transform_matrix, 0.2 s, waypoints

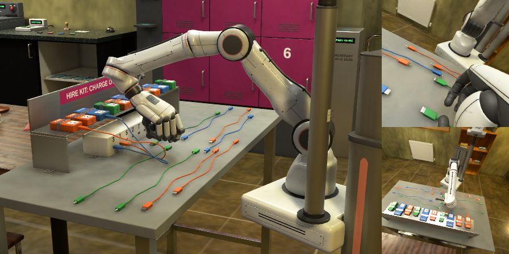R 525 192 854, 7 -17 -98, -93 -36 0, 10, tips 25 44 154, 25 89 157, 9 62 106, -14 57 94, -30 55 84. Base. Camera -793 1290 1401, 71 -65 -28, -68 -73 0
matrix: 0.354 -0.933 0.068 0.525 -0.917 -0.360 -0.173 0.192 0.186 -0.001 -0.982 0.854; gripper: 0.010; thumb: 0.025 0.044 0.154; index: 0.025 0.089 0.157; middle: 0.009 0.062 0.106; ring: -0.014 0.057 0.094; little: -0.030 0.055 0.084
base: 0.000 0.000 0.000

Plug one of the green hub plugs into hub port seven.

matrix: 0.346 -0.936 0.066 0.533 -0.919 -0.353 -0.176 0.177 0.188 0.000 -0.982 0.841; thumb: 0.024 0.044 0.154; index: 0.025 0.090 0.157; little: -0.030 0.055 0.083
